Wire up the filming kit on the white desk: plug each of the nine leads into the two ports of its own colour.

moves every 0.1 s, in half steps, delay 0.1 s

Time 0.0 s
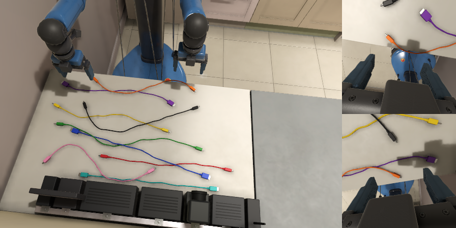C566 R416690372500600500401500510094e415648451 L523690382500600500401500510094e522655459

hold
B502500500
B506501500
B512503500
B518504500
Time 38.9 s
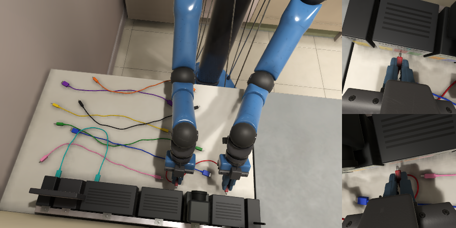C566 R512709276496590458401500511010e517692373 L556710271495583445400500509010e594690369

R500512502
L502502502
L500500502
hold
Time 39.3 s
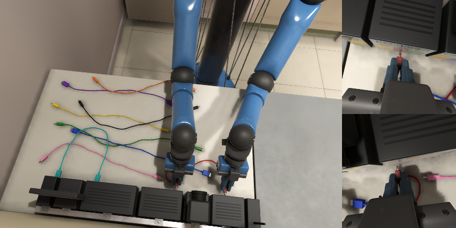C566 R512713276496590458401500510010e517693374 L556712271494583445401500510010e595691370

R500498498
R499498492 L501500494
R500498486 L501500488
R498498482 L500500484500498500500
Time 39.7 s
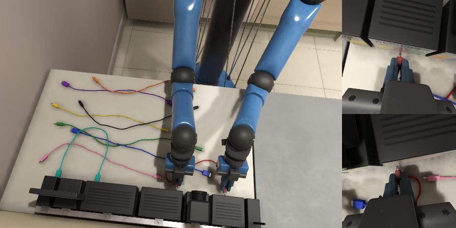C566 R512713276496590458401500510010e517692374 L555713271494583445401500510010e595691369

R498500482 L498498484
R498500482498500502500 L498498480498500500500
R497500477 L499500476
R497500477 L499500476
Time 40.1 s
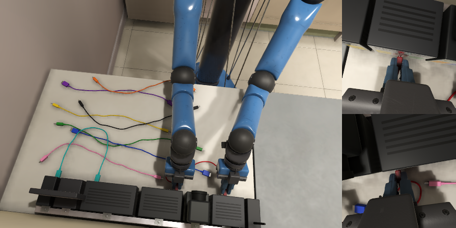C566 R512713272496591458401500510010e517689371 L555713268495584445400500509010e594688367

R495500471 L497500471
R495500469 L497500471
R497500473 L499500476
R497500490 L499500490
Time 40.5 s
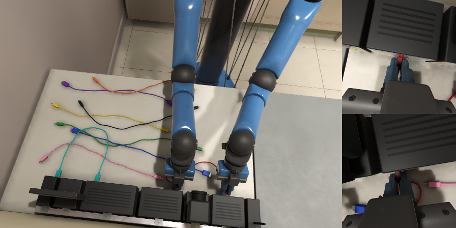C566 R512713272496591460400499510010e517687369 L555712268495585447400501510010e593686365

R500500504 L501500506
R499500506 L501500508
R500500504498500500500 L501500506
hold
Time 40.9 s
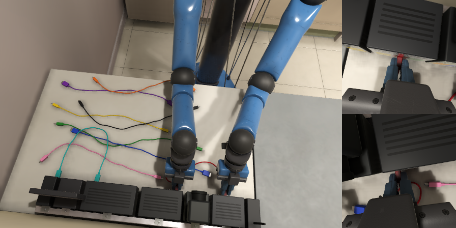C566 R512713272495590458400500510010e517690372 L555713268495583445400500510010e594689367

R500498502
L500498502500500500500 B500500500
hold
hold
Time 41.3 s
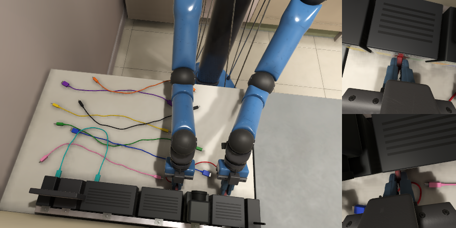C566 R512713272496590457400500510010e517690372 L555713268495583444400500510010e594689367

hold
R500498502500500500510 L500498500500500500510
R500498502500500500506 L500498500500500500506
hold
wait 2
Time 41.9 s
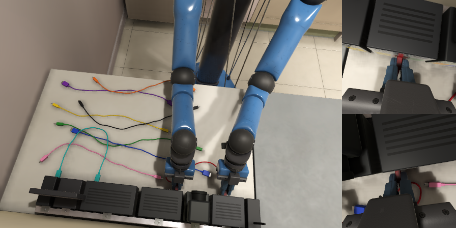C566 R512713272496590457400500510010e517690372 L555713268495583445400500510018e594689367

L500500502
hold
R502486502 L502486504
R502470504 L503470506
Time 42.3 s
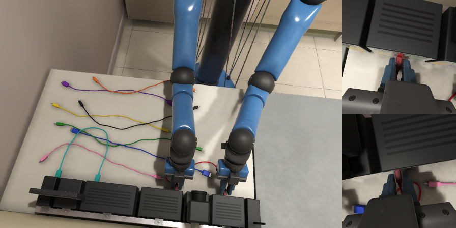C566 R512713273496590457400500510016e517690372 L555712268495583445400500510016e594689367

R501466512 L502466514
R502472520 L501474522
R502484518 L500484516
L501494506
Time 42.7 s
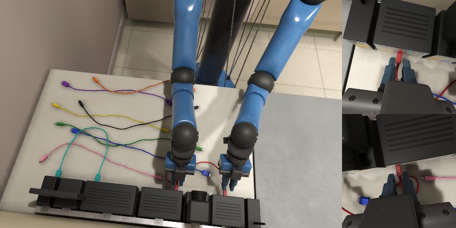C566 R512706276496590457400500510016e517690371 L556706271494583444400500510016e594690368

hold
hold
hold
B500496500
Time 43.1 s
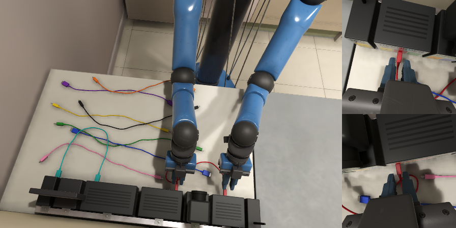C566 R512706276496590457400500510016e517691372 L556706272495583445400500510016e594690368

B500488500
B500477500
B500467500
B500458500
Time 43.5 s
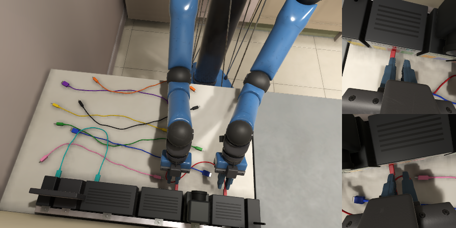C566 R506706277495590457400499510016e512690372 L550706272494583445400499510016e589690369

B501452500
B501447500
B500443500
B500440500
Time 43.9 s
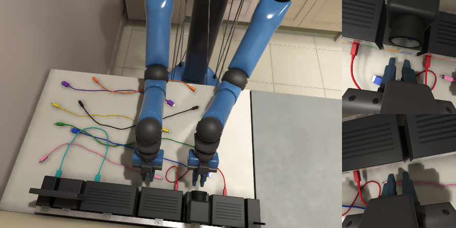C566 R483706279495590457400500510016e491690374 L527706275494583444400500510016e568690371

B500440500
B500442500
B500445500
B500450500
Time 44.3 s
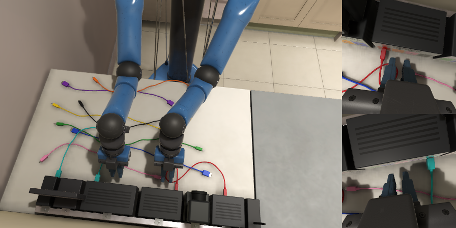C566 R456706282496590457400500510016e464690377 L500706277495583444400500510016e541690374

B500456500
B500463500
L502498500 B500472500
B500481500
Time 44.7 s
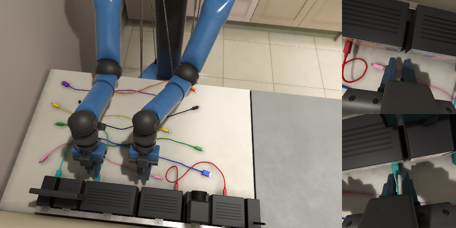C566 R437706284496590457400500510016e444690379 L481706279495583444400500510016e521690376

B500491500
hold
hold
hold
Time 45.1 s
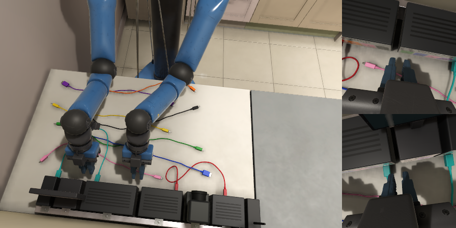C566 R434706284496590457400500510016e439690380 L478706280495583444400500510016e516690376

hold
hold
R492500503500504500505 L500500500500492500507 B500500500
R485500504500508500500 L506498501502484500500
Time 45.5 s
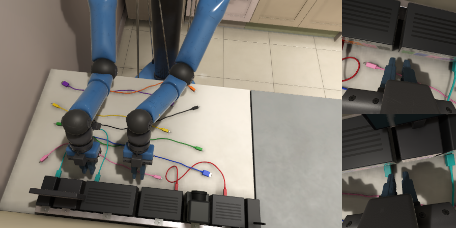C566 R434706284495590457401500510016e439690380 L478706280495583444400500509016e516690376

R473498509500512500500 L512498503504476500500
R460498514500514500500 L514500504504470500500
R452500515500516500500 L514500504504466500500
R448500516500518500500 L514498504504466500500
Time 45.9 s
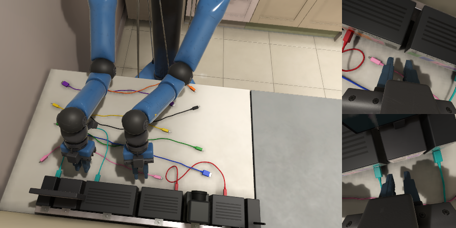C566 R427706286491590458402500520021e437691381 L481706280506584447401500489023e514688375

R448500516500518500500 L516498504504466500500
R450500516500516500500 L518498502504466500500
R450500516502516500500 L518500502504466500500
R448500514502516500500 L516500504504466502500
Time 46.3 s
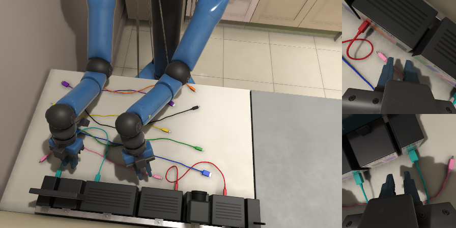C566 R416706290486590459405500532021e433693382 L484706281519586453407500463023e512684373

R448500514500516500500 L516502504504466502500
R450502516500518500500 L516504504504466502500
R450504516500518500500 L516502504504466502500
R450504516500516500500 L516502504504466502500
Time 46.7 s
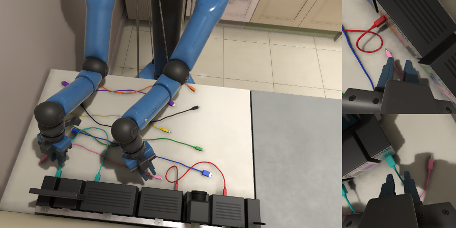C566 R404707293481591462411500545021e429693383 L488707281529588462420500440023e510679370

R450504514500516500500 L516504504504466504500
R450504514500518500500 L518504502504466504500
R452502515500516500500 L516504502502466502500
R456502515500516500500 L514502504502468502500
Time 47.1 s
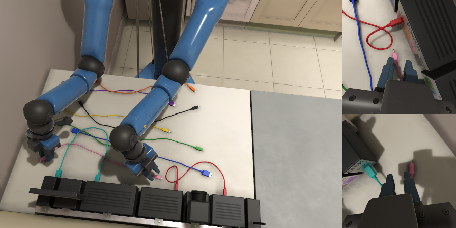C566 R393708297477591465417500556021e425693385 L491707282535590473439500421023e509673366

R467502510500514500500 L510500503502474504500
R479502506502510502500 L506500503502482504500
R492500503 L504500500500490502500
hold
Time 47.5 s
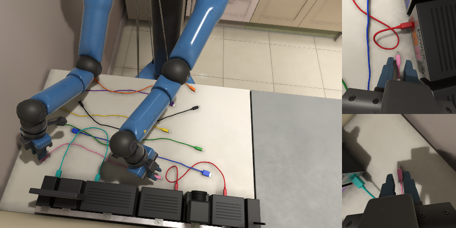C566 R386708299473591468423500563021e423693385 L493708282537591480454499411023e509667363

hold
hold
R502506500500502500500 L500508500
R502516498498504500500 L500518498502502500500
R500534498498504500500 L500534498
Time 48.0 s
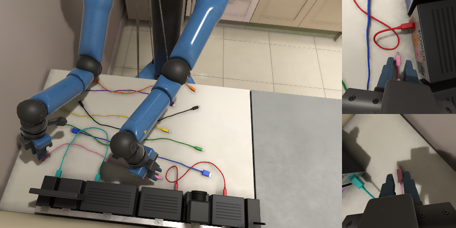C566 R386709299473591468423499564021e423693385 L493709282537591480455499411023e509667363

R500544500500504500500 L500544498
R500538500 L502540500
R500524500 L502526500
R500512502 L500512502
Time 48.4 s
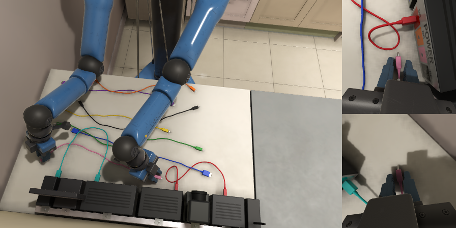C566 R386717298472590468425500566021e424696387 L494717282537591481454500411023e510667363

hold
hold
R500500500500500500479 L500498500500500500477
hold
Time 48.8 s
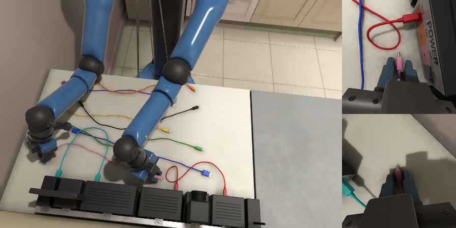C566 R386718298472590468425500566021e424696388 L494719282537591481454500411023e510668364

hold
hold
hold
hold
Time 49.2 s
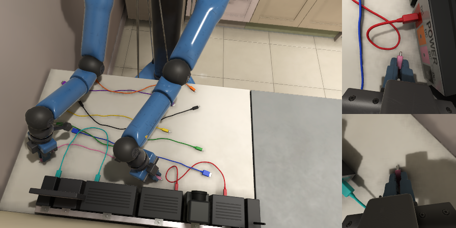C566 R386719298472590468425500566010e424696388 L494718282537591481454500411010e510668363

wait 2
R500494500 L500496500
R500480500e500482500 L500482500e500484502
R500464502e500466500 L500464502e500468502
R502456502e500458500 L500456502e500460502
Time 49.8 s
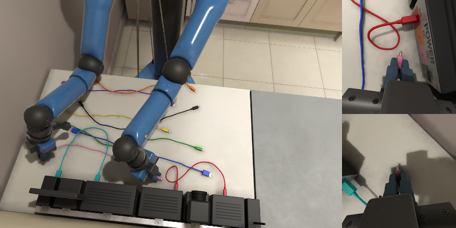C566 R386715298472590468425500566010e424695388 L493716281537591481454500411010e510666363

R502458502e500460500 L502458502e500460500
R500466500e500462502 L500466500e500462500
R500482500e500478502 L500482500e500476500
hold
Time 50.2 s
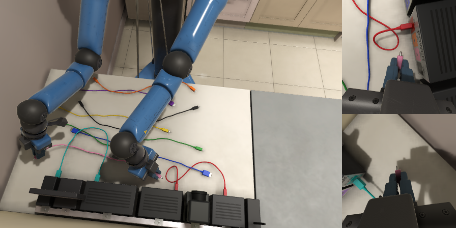C566 R386707298472590468425500566010e424686388 L493707282537591480454500411010e510657363

hold
hold
hold
R504498515498500500500 L501498506500506498500
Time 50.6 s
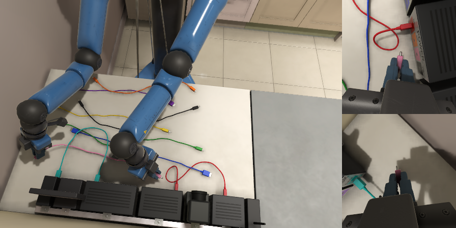C566 R386707298472590468425500566010e424685388 L493707282537591481454500411010e510657364

R510496531498500502500 L503498512498512498500
R518496554496502504500 L505498523498518498500
R526496573493502505500 L510498531498522498500
R528498586493504507500 L514498534498522498500
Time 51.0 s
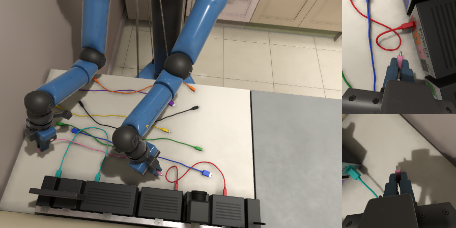C566 R389707307470589466425500566010e426690394 L494707285536590476445500417010e511665367

R528498592493508507500 L516498532498518496500
R529500594493508505500 L520500533498514496500
R532500592495508506500 L525500531498514496500
R538500589495504507500 L529498529498514496500
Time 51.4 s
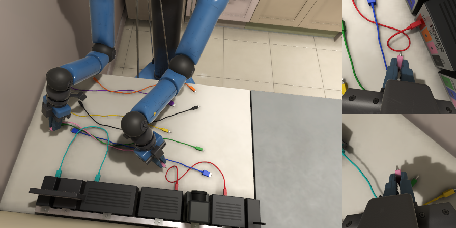C566 R396707327464585462428501570010e432701411 L498707293534589470434500425010e515678376

R549498582493498507500 L529498527496516498500
R564496574493492505500 L531498526496518498500
R577494565495486506500 L533496524498518496500
R584494542496480504500 L528496517498520496500
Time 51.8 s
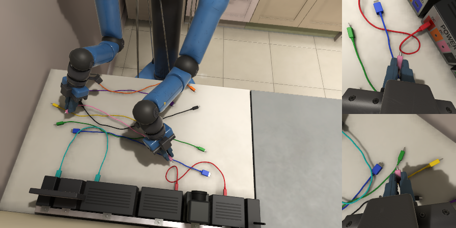C566 R409706345461581456426501567010e439708430 L505707299532587463424500435010e520687384

R587492516498478502500 L519494512498522498500
R591484492500478500500 L513488508500522500500
R597478479502476500500 L510484503500522500500
R596476469502474498500 L506482503500522500500
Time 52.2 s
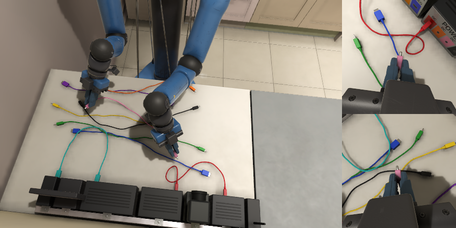C566 R428703347467580449416500554010e442709438 L509704301526587457414500448010e525692388

R591476462502474498500 L504480502500524500500
R580484453502476498500 L500486500502526500500
R567494443504478496500 L494492495502526500500
R555498428507478495500 L483496488502526500500
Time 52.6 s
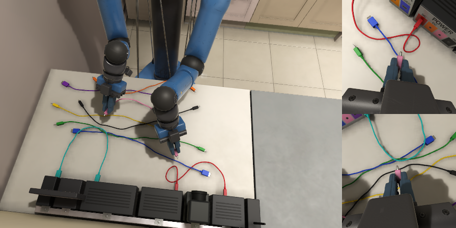C566 R447699338478581446407500538010e446707427 L510701301517587454406500466010e527694389

R548498411509478495500 L476498481502526500500
R537498404510480497500 L472498477504526502500
R525500402510482497500 L473500475504526502500
R515508403510482497500 L473506471504524500500
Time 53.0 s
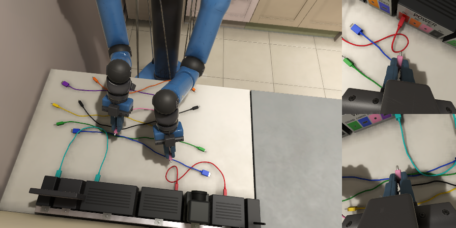C566 R457699318488586450403500523010e450701410 L504701297507588453401500485010e527692387

R509518408508484499500 L474516467504522500500
R502530410506486499500 L474524461504522500500
R498540411506488499500 L479530457504520500500
R495542417504494498500 L483534456502514500500
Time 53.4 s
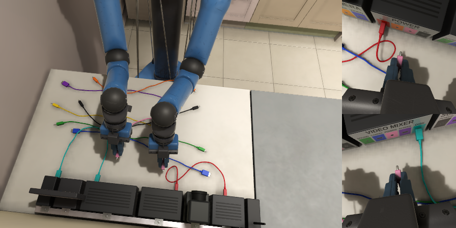C566 R458704298495589455401500511010e451692394 L499705289499590456400501503010e527688382

R492538429 L487534456502510500500
R492528449 L492526467502506500500
R493518469 L494516479
R495510487 L497508492
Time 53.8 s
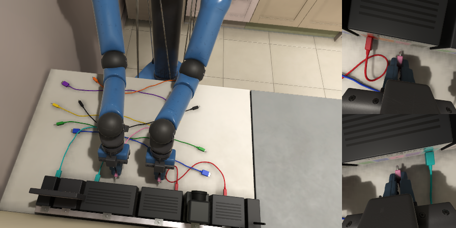C566 R457712284496590457400500510010e450684385 L496712280496591458400500510010e526683376

R498502498
hold
L502500500500502500500
hold
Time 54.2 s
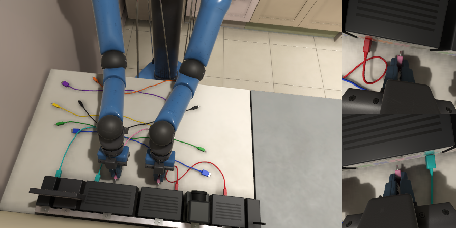C566 R457713283496590456400500510010e450683384 L496713280496590458400500510010e526683376

hold
R497500494 L499498492500498500500
R495502487502500500500 L500498486
R498500486 L500498486
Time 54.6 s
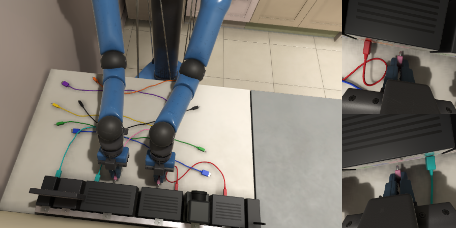C566 R457713282496590456400500510010e450683384 L496713278496591458400500510010e526682375

R499500488 L500498486
R500498486 L500498486
R498498484 L498500486
R498500482 L498500482
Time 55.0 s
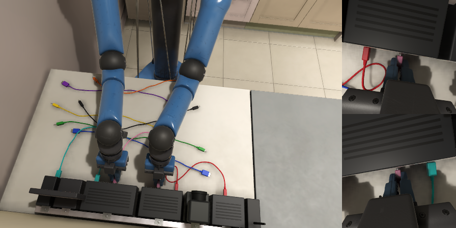C566 R456713279496590458400500510010e450680381 L495713275496591458400500510010e525679373

R496500479 L499500478
R497500475 L499500476
R495500469 L499500472
R495500469 L497500471
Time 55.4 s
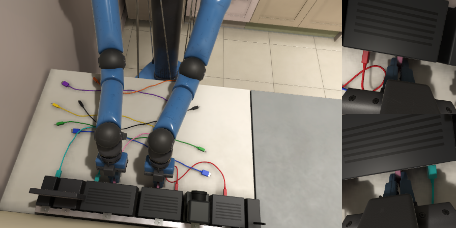C566 R456713278496591459400500509010e450677378 L495713274496591460400500510010e525676370

R497500471 L499500474
R497500488 L499500490
R500500502 L502500504
R499500506 L501500508
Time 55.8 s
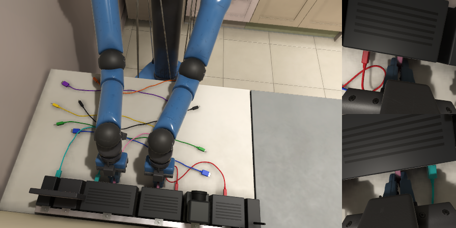C566 R456713278496591459400500510010e450677379 L495713274496591459400500510010e525676370

hold
hold
hold
hold
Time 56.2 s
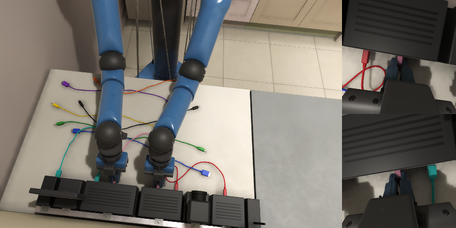C566 R456713278496590457400500510010e450680380 L495713274496590457400500510010e525679372

R500500502500500500510 L502498504500500500510
R500500502500500500506 L502498504500500500506
hold
hold
